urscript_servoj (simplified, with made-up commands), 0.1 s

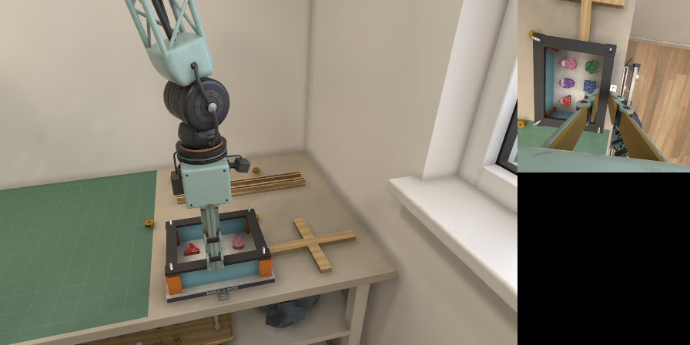R joints 12 38 127 0 15 24, 614 -128 894, 0 0 -100, -59 -81 0, 23. Torso joints 167. Base. Camera 263 -578 1404, 65 58 -48, 66 -75 -3
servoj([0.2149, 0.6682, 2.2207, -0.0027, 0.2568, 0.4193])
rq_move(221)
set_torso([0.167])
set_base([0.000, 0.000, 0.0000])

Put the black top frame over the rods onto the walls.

servoj([0.2171, 0.6747, 2.2239, 0.0124, 0.2425, 0.4022])
rq_move(255)
set_base([0.000, 0.000, 0.0004])
